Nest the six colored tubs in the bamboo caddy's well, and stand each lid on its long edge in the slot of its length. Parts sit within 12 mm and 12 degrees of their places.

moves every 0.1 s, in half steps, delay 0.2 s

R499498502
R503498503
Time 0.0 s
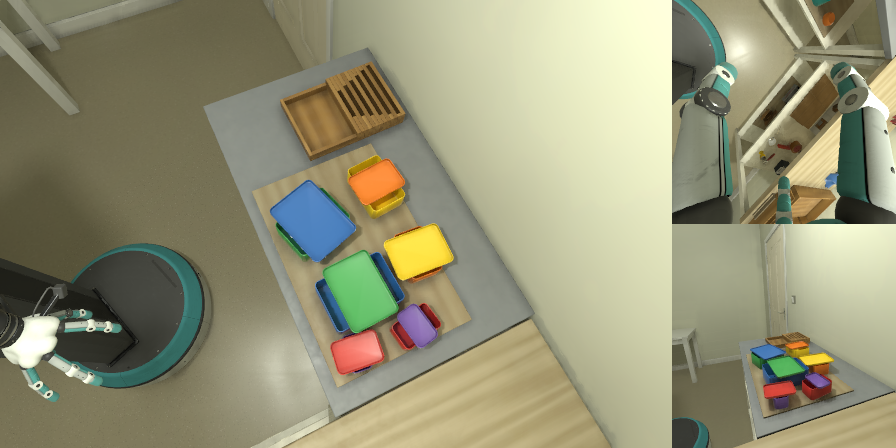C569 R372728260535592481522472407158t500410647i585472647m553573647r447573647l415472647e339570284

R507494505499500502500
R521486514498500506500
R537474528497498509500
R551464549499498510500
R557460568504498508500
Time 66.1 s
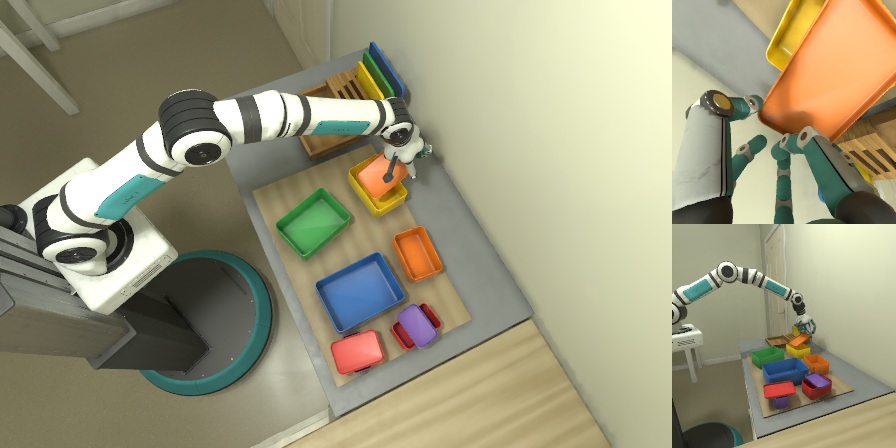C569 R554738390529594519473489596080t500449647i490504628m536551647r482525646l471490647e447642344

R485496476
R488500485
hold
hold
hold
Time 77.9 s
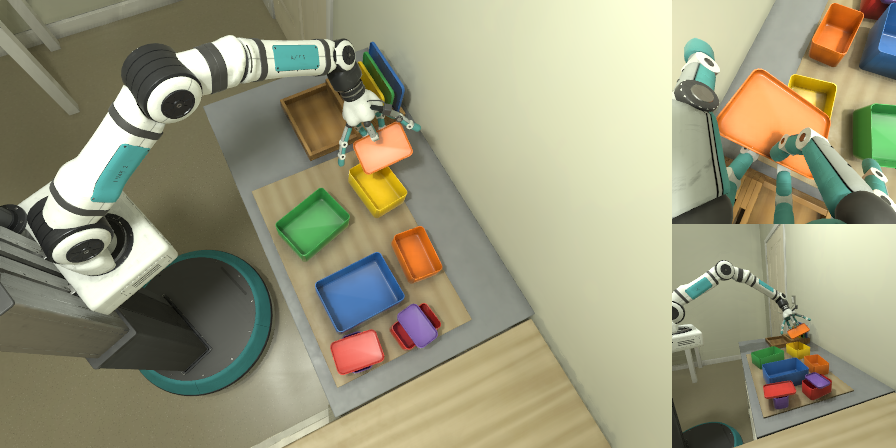C569 R533732400548582468415552506150t500389635i488504627m566591633r485520648l475493647e433637362

R480500582576544482500
R481502585576544488500
R481504585577544493500
R483506585577546499500
R483508587576544505500
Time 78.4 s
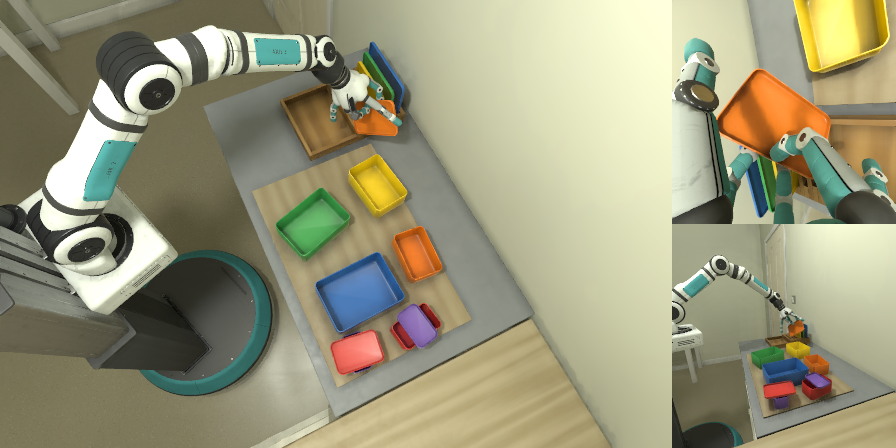C569 R529732424556582504440538570150t500389635i488504627m566591633r485520648l475493647e427631361

R484514590573542510500i502499502r500500498l502500499
R486520588566538512500i504498502r499502498l503500498
R490530579549528511500i505498503r499503498l505500497
R497536563530516506500r500501498l505499497
R502532537514506503500i502499502r502499498l504499498
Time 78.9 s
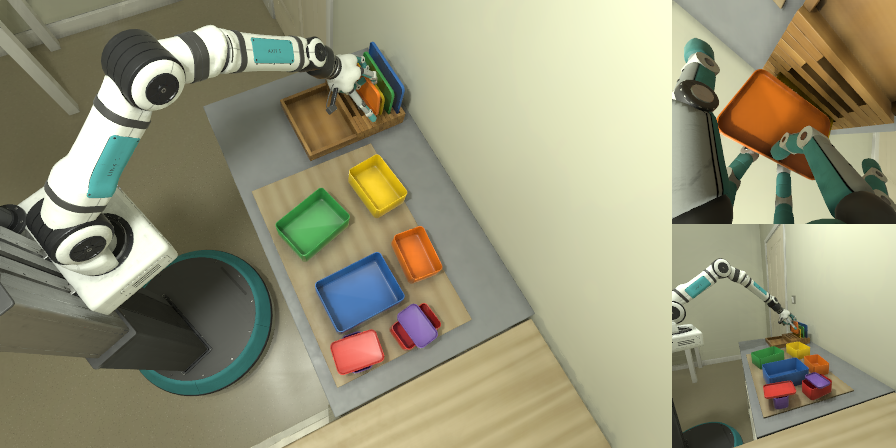C569 R525735448558574533473480594151t500389635i491503628m566591633r484521647l476493647e427634365

R502522513506500500500i498500501r504496499l503500499
R501508498
R499502496
R499500496i496503496r501498501l499501501
Ri494504494r502497501
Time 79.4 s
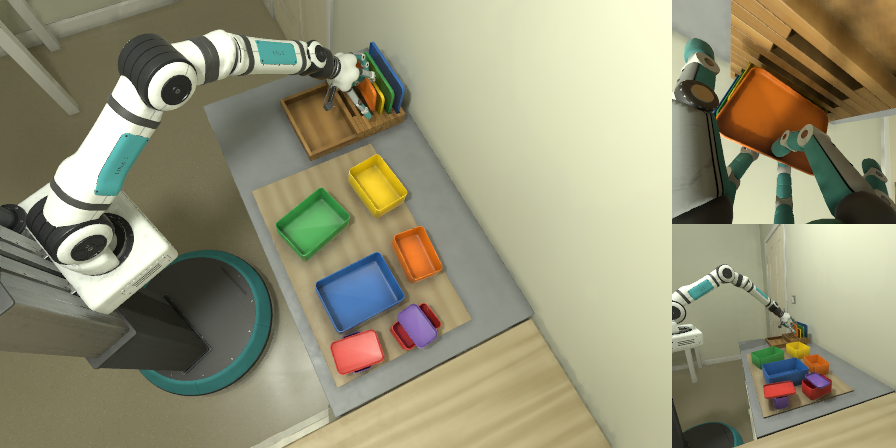C569 R525742456558572537478470593150t500389635i492502630m566591633r485521646l477492646e429641370

Ri493505491r502495501l500502501
Ri493504491r503495499l502501500
Ri493503491r504495497l504500499
Rr504498497l506499498
hold
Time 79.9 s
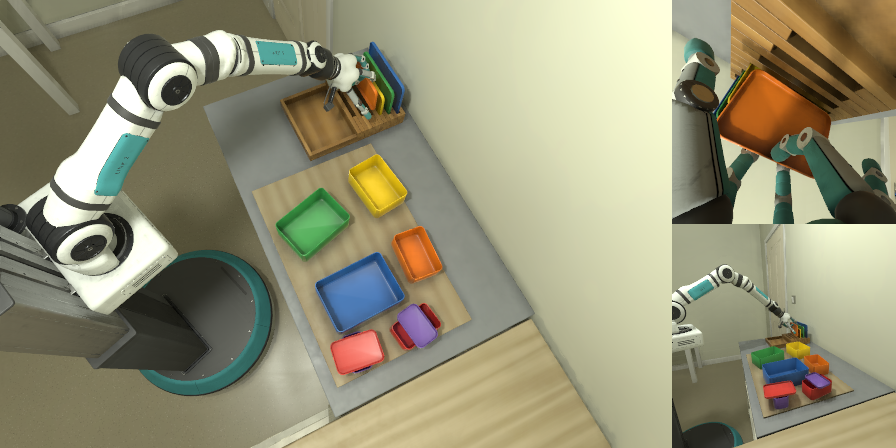C569 R525742455558572537478470593149t500389635i489505627m566591633r485519648l475494648e429641370

R499498496
hold
Ri502497503r502502499l502498499
Ri502495505r503503499l503497498
Ri503494506r504503499l504496498
R499500497i502494505r505503499l504496497
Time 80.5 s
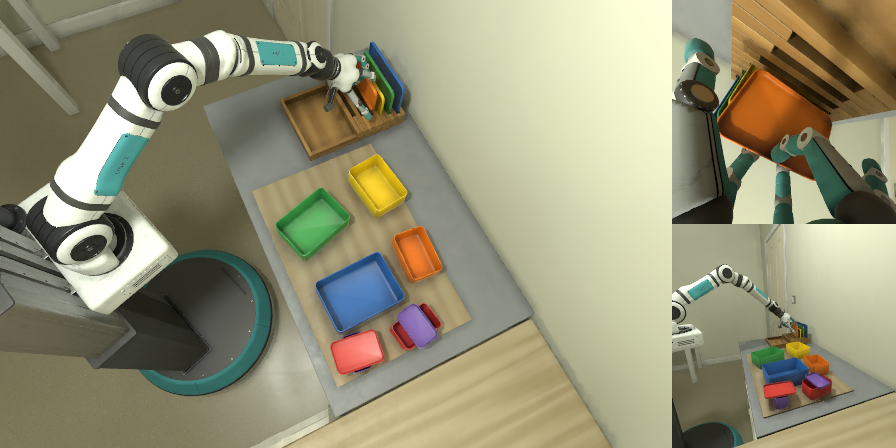C569 R525742455558572537478470593149t500389635i489505626m566591633r484519647l476494647e429641370

R497506501499500504500i501497503r505501498l505498497
R497510503500500506500i500501500r505498498l505500497
R499508502
R502502501
R495500496
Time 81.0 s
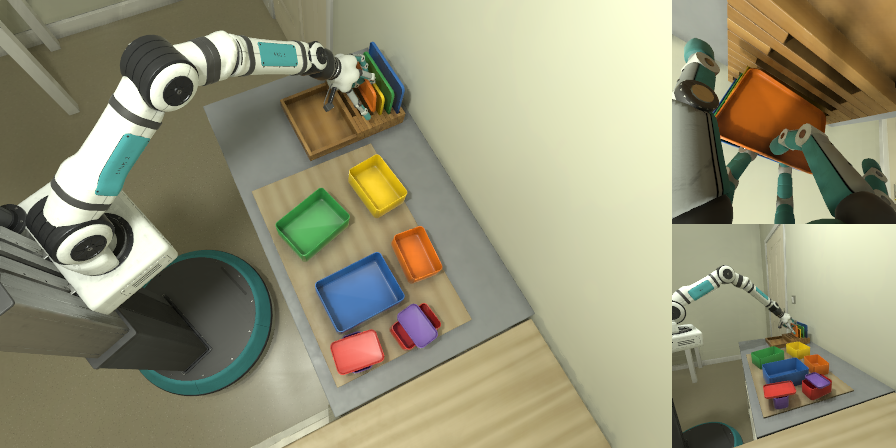C569 R524744456557574537479470593151t500389635i492499631m566591633r486522646l476490646e429642371

R492500493
R499500497
R506500500
R499502497
R492500493
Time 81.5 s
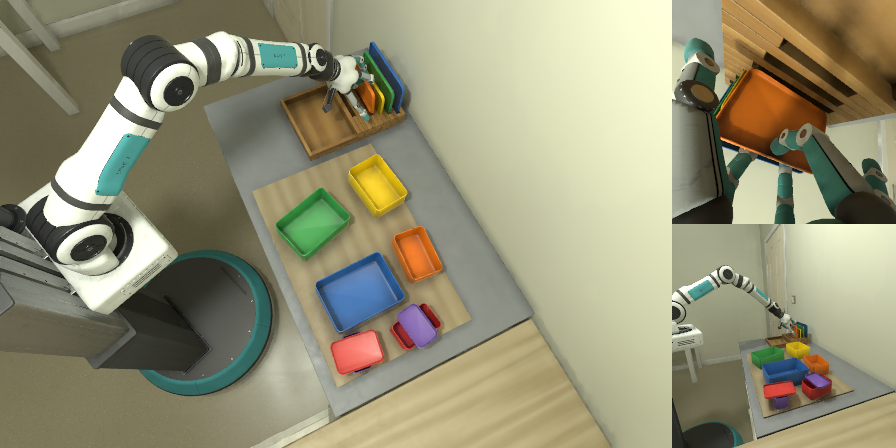C569 R524744456556574537479470593150t500389635i492500631m566591633r486522647l476491646e429642371

R497500497
R506500500
R504504499
R500504494
R499506489
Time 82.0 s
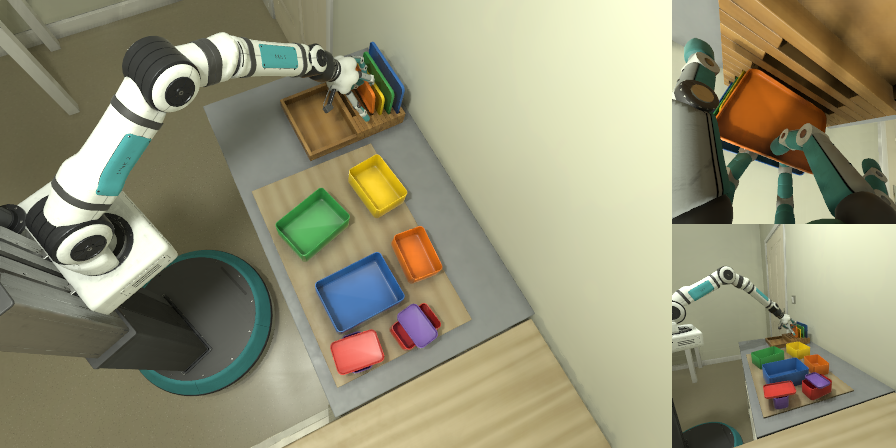C569 R524745456556574537479470593150t500389635i492500631m566591633r486522647l476491646e430643371

R503508486
R502516488
R499522491499500497500
R494528498496500494500
R490536503493502491500
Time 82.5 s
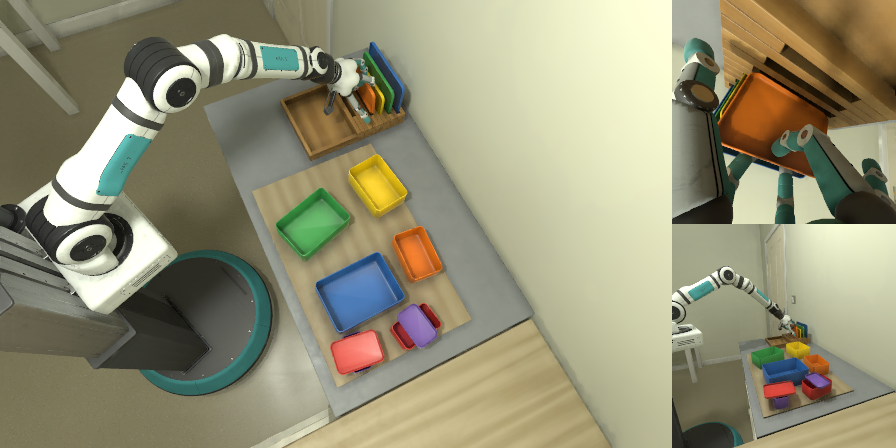C569 R525747455556574537478470593151t500389635i492502630m566591633r487523647l476492645e430643371

R491538507491502490500i498502499r500495500l502500502
R495534509492500493500i497504498r501493500l506502501
R499526504i497506497r502491499l507502500
R500516500i496506497r505492498l509502499
Rr509494497l511500497
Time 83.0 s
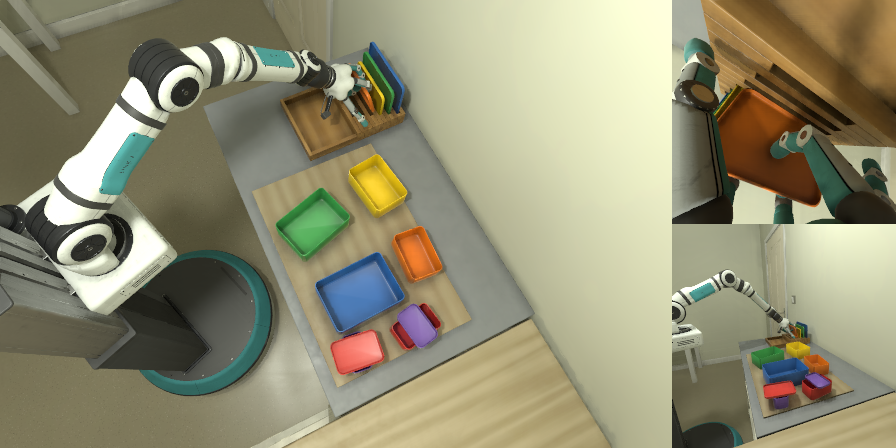C569 R523754456562572533477477594150t500389635i490502628m566591633r483520647l474492648e430648375

R499506496500500500500i496502497r512496495l513498495
hold
Ri499497499r505502498l502497498
R499506497i499495499r497507500l493496500
Ri498493498r496508500l493497499
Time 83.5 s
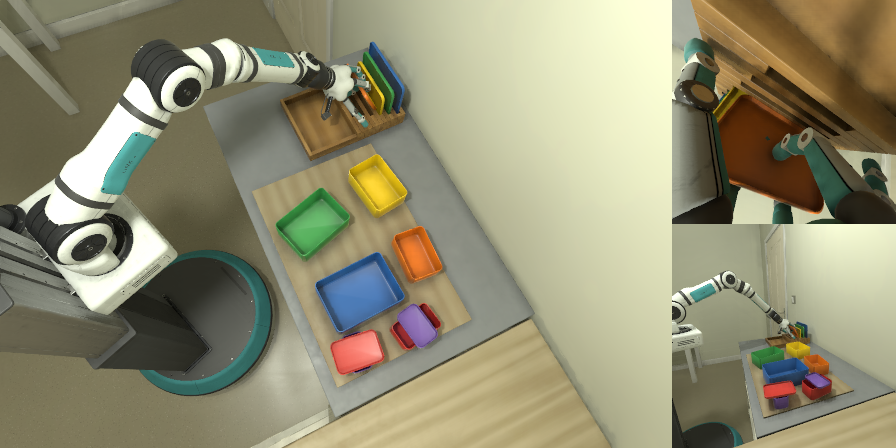C569 R523755456563571533476477594150t500389635i490506628m566591633r483519648l475494648e430649375

Ri498494498r495508500l492497500
Ri499499500r496505501l495499501
Ri501503501r499500501l499501501
Ri501504501r501497501l502501501
Ri501503500
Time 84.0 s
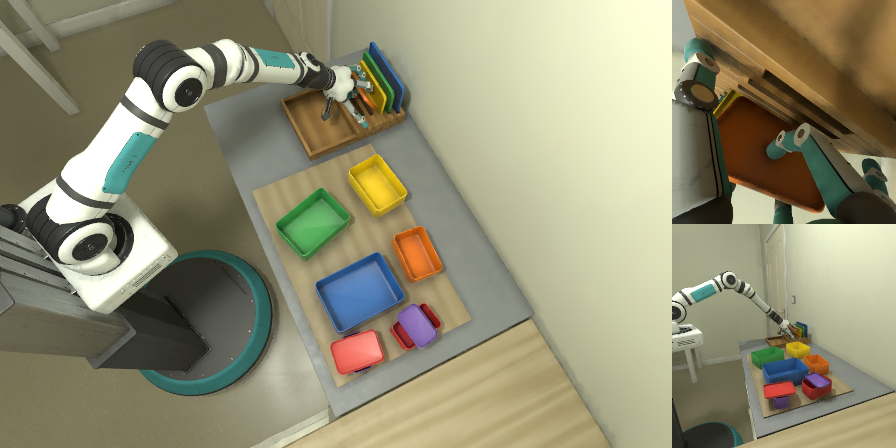C569 R523756457562571532477477595156t500389635i488498627m566591633r478527648l467491648e430649376

Ri500502500r501497500l502501500
hold
hold
R498494495
R496488494
R495480496
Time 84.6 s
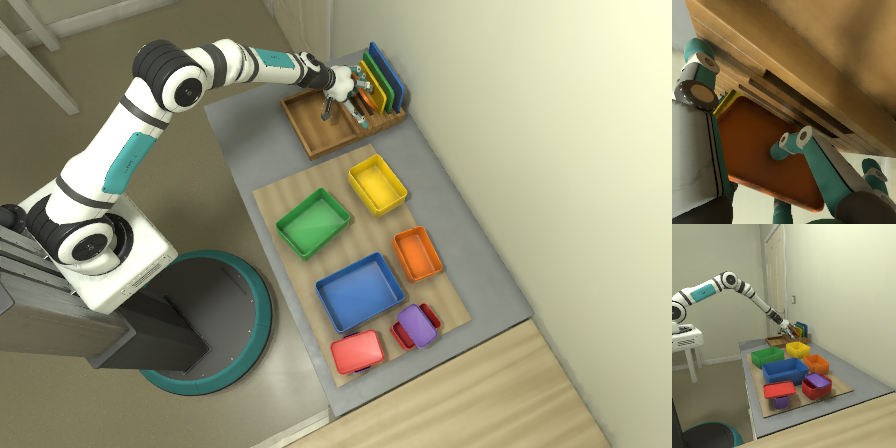C569 R523756457562571532477477595154t500389635i490503628m566591633r479524649l469492649e430649375

R497474497
R499470497
R499470496
R499476496
R501482496
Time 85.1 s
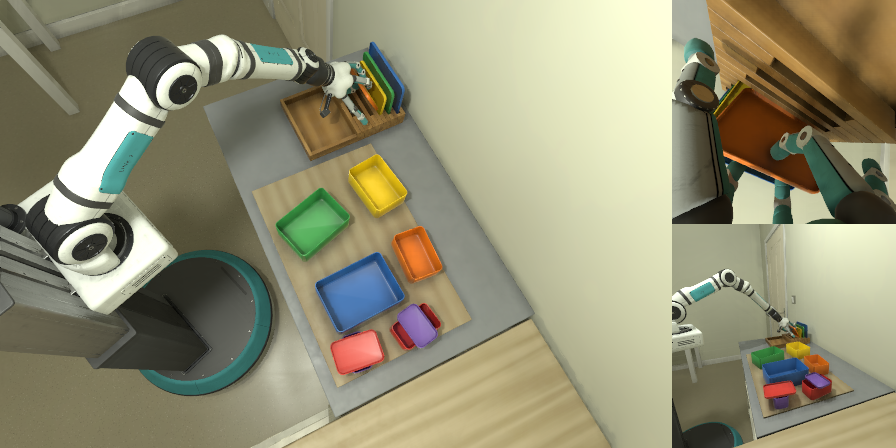C569 R522751456562571533477477595154t500389635i490503628m566591633r479524649l469492649e429645374

R499488497
R499492497
hold
hold
Rt500508505r508494498l510501498
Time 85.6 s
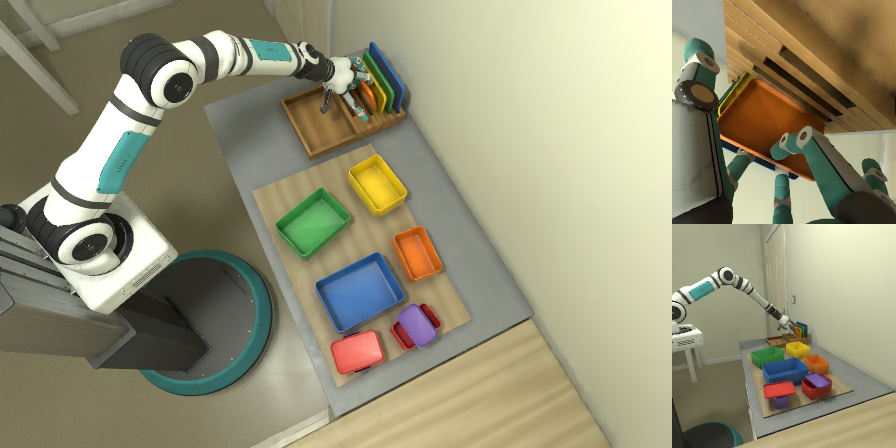C569 R522747456562571532476477595154t500389635i490503628m566591633r479524649l469492649e428643373

Rt500499500
Rt500498499
Rt500497498r504497499l506500498
Rt500501500r506496498l509500497
Rt500501500r508494497l512501496
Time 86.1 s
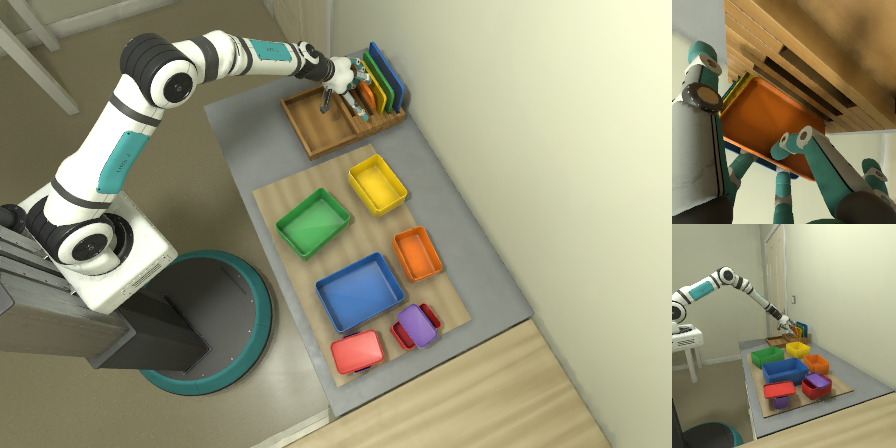C569 R522747456562571532477477595150t500390636i490503628m566591633r484520648l475493648e428643373

Rt500499499i499501499r510493495l514501494
Ri498501499r510492494l515501493
Ri496501499r510492494l515501493
hold
hold
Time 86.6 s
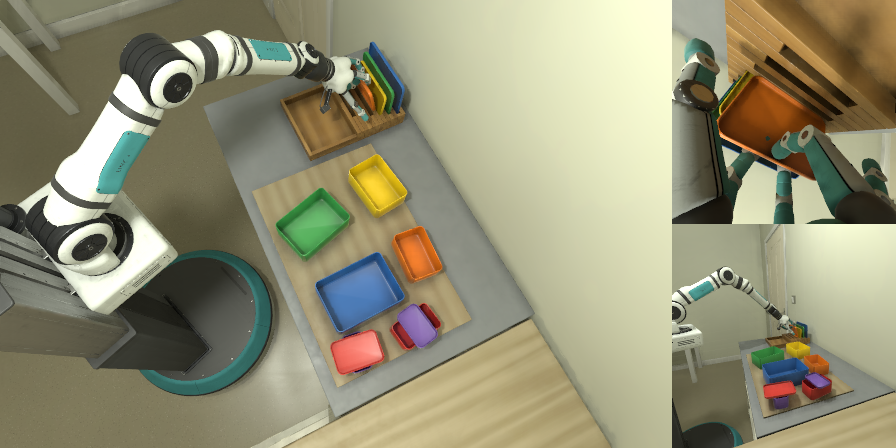C569 R522746456562571533476477595149t500389635i491503628m566591633r486519647l478493647e428643373

R501494496502500501500i498500499r501498499l501501499
R504490495503500503500i497500499r501498498l502501499
R508482494507500505500i496500498r502497497l503501498
R508478494507500505500i496500498r504496496l506501497
R506480494507500505500i496500498r506494496l508501496
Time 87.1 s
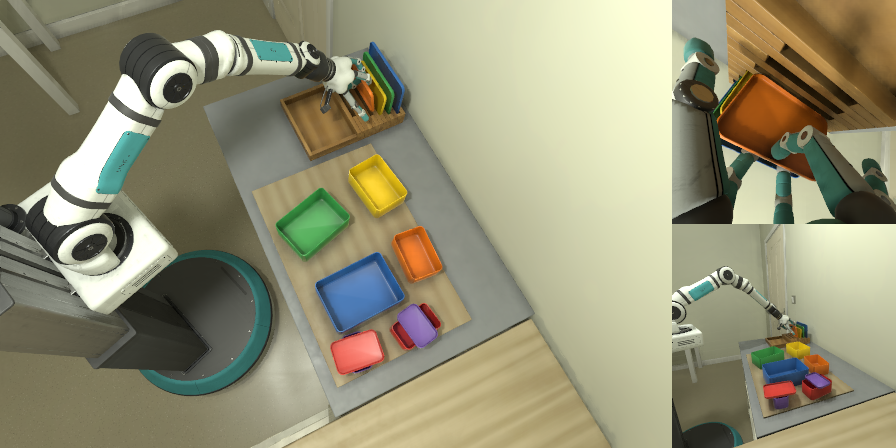C569 R523746456561572533477476594150t500389635i490503628m566591633r485519647l476493648e428643373

R505484493505500504500r508493496l511501495
R504488495503500503500
R503492497
R501496496502500501500i500501500r503499500l503500500
Rr505498499l505500499
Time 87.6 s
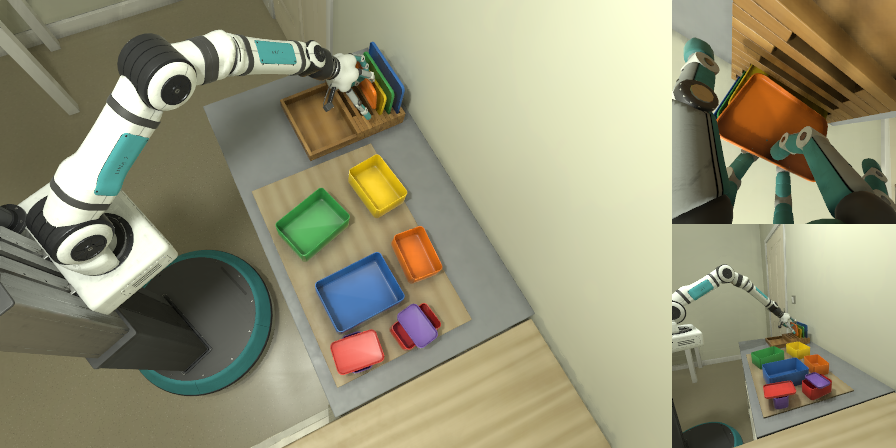C569 R525742455559572537478471593149t500389635i490503628m566591633r485519647l476493647e429641370

Rr507498498l507500498
Ri500500499r509496497l510500497
Ri499500498r510494496l511500496
Ri497500498r510493495l512500495
R499498497499500502500
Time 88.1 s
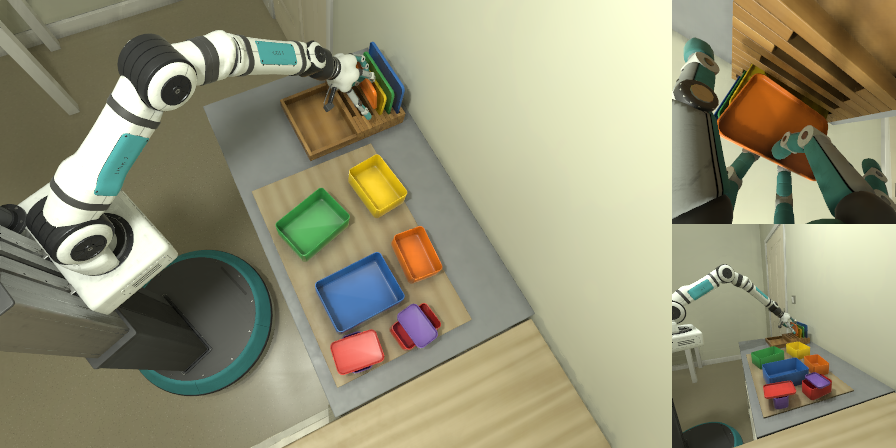C569 R525742455559572537478470593149t500389635i492503629m566591633r487520648l478493648e429641370

R501498498498500506500
R501498498494498511500
R500498500494498513500
R497498501495496515500
R497498501495496515500
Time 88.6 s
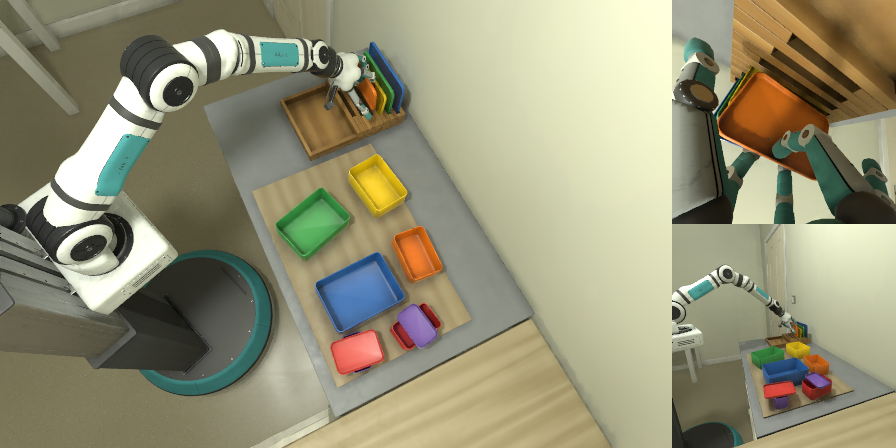C569 R525742455554576535479472594148t500389635i492503629m566591633r488519647l479493647e429641370

R498498499495498513500
R498504499497498509500
R497508497
R498506495
R498502495
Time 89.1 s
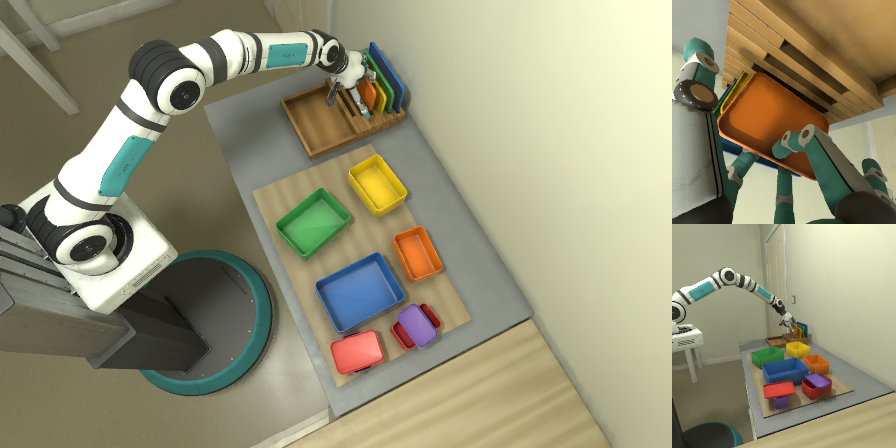C569 R524743456545583533480473594148t500389635i492503629m566591633r488519647l479493647e431644371

R501500498
R504500499
R501500498
R496500494i497501499r499499499l500500499
R497502497i495501498r498498498l500501498
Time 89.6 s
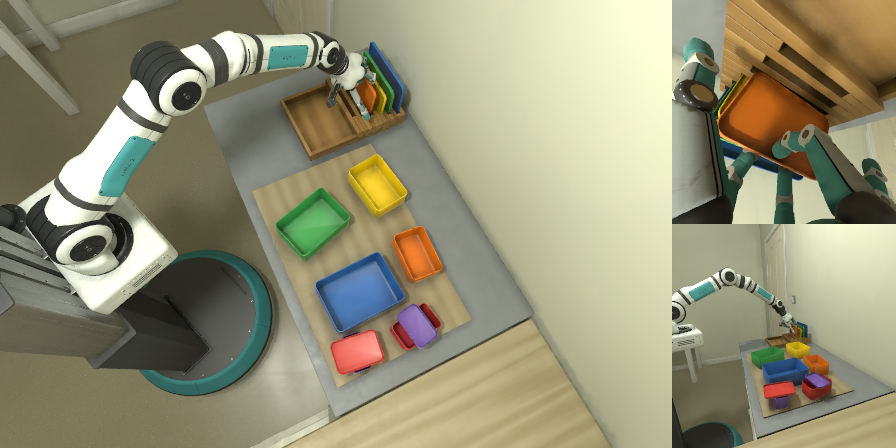C569 R524744456545583533480474594148t500389635i492503629m566591633r488519647l479493647e432645371

R504502499i493501498r498497498
R503500499i493501498r501496497l503500497
R496500494i494501498r505495497l507500497
R495500496i497501497r510494496l511500496
R501502498
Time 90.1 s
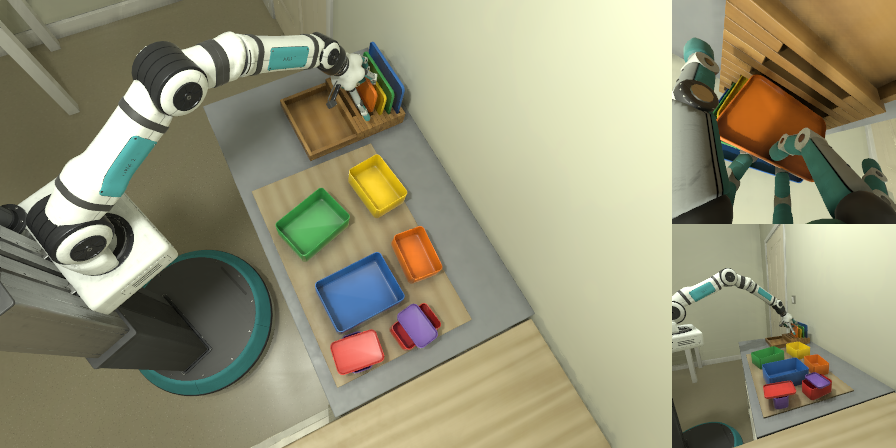C569 R524745456545583533480473594151t500389635i487503628m566591633r482519647l474493647e432645371

R504504495
R505504491
R503502492
hold
hold
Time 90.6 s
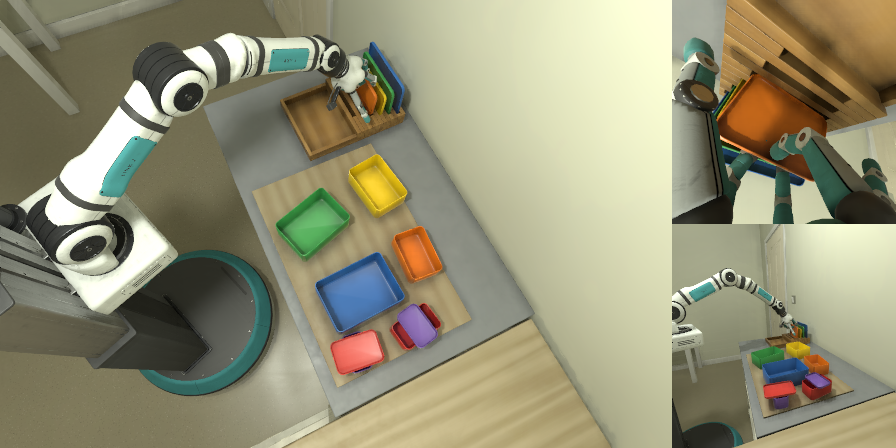C569 R525746455545583533480473594150t500389635i489503628m566591633r484519647l476493647e432646371

hold
R499500496
R500504494
R500508494501500498500
R497514497501500496500
R493518502498500493500
R492524506493500491500
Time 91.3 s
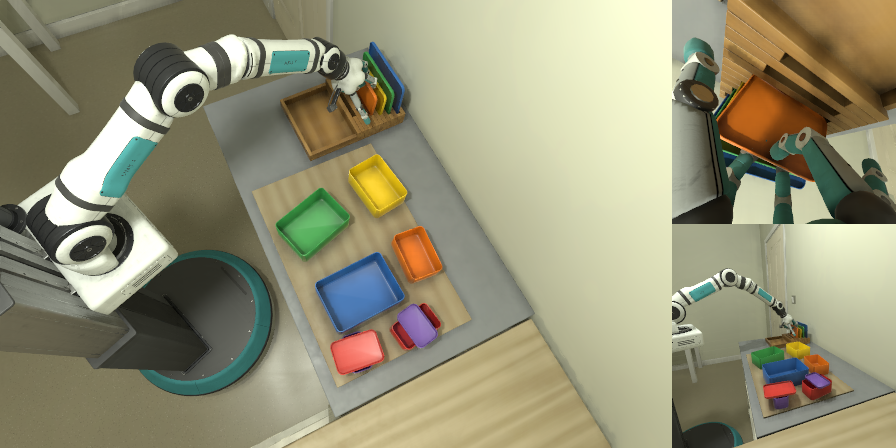C569 R525748454545583533480473594150t500389635i489503628m566591633r484519647l476493647e433646371

R493524508491502490500
R493522508493502491500
R495516502496500494500
R499510497
R501504498
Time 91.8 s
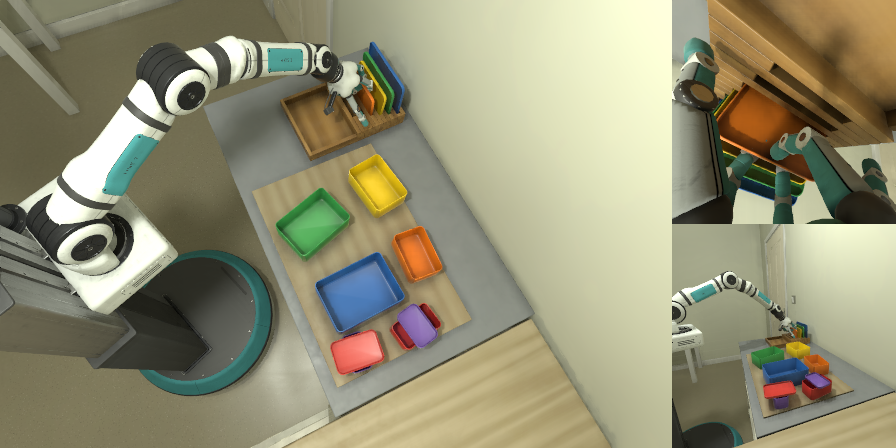C569 R523754456551581528479480596150t500389635i489503628m566591633r484519647l476493647e431650375

hold
R499498497
hold
Rt500508506i506498507r498502500l497499500
Rt500500501i512496511r497504500l495499500
Rt500499499i513496511r497505500l494498500
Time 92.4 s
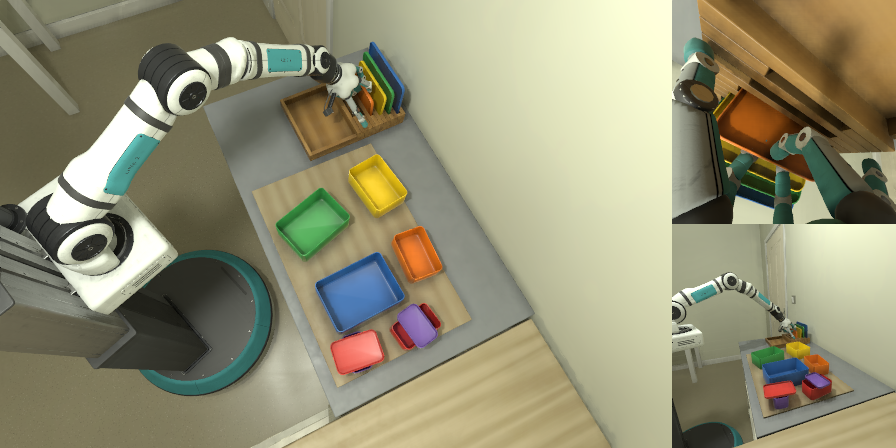C569 R523756456552581528478481596150t500389635i489503628m566591633r484519647l476493647e432651375

Ri514496510l496498500
Rt500500499i514496509r501501500l500499500
Rt500500499i514496508l502500500
Rt500499500i511497505
Ri506498502
